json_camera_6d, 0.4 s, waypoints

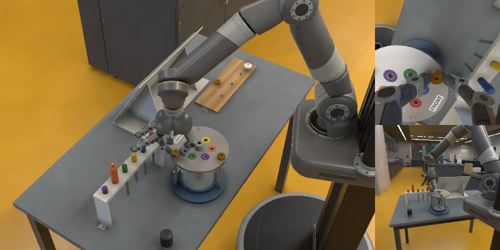R -40 77 1612, 0 69 72, -99 -12 11, 21, tips 0 -25 176, 30 125 156, 0 20 178, -30 126 156. Base. Camera 1431, 0 -69 -73
{"arm": {"position": [-0.040, 0.077, 1.612], "rotation": [-0.161, 0.715, -0.680, -0.987, -0.116, 0.112], "gripper": 0.021, "thumb": [0.000, -0.025, 0.176], "index": [0.030, 0.125, 0.156], "middle": [0.000, 0.020, 0.178], "ring": [-0.030, 0.126, 0.156]}, "base": [0.000, 0.000, 0.000]}

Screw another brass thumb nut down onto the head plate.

{"arm": {"position": [-0.038, 0.077, 1.613], "rotation": [-0.835, 0.401, -0.377, -0.550, -0.608, 0.572], "gripper": 0.007, "thumb": [0.000, -0.015, 0.173], "index": [0.030, 0.127, 0.154], "middle": [0.000, 0.008, 0.174], "ring": [-0.030, 0.126, 0.156]}, "base": [0.000, 0.000, -0.001]}
